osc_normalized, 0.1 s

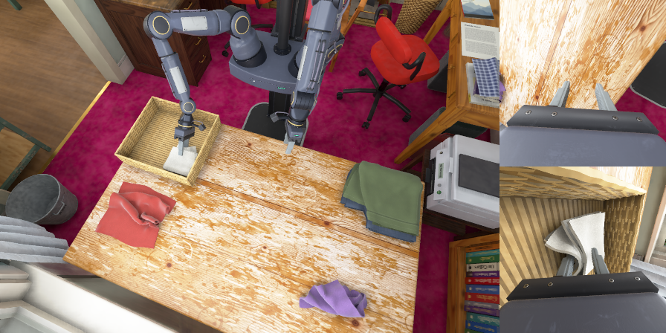R 601 -302 810, 70 1 -71, 71 1 70, 33. L 493 172 944, 33 -6 -94, -89 -35 -29, 49. Base. Camera 1000 219 1837, -38 -17 -91, -33 94 -4

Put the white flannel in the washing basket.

[-0.013, 0.000, 0.006, 0.000, 0.000, 0.000, 0.40, 0.000, 0.000, 0.000, 0.000, 0.000, 0.000, 0.10, 0.000, 0.000, 0.000]
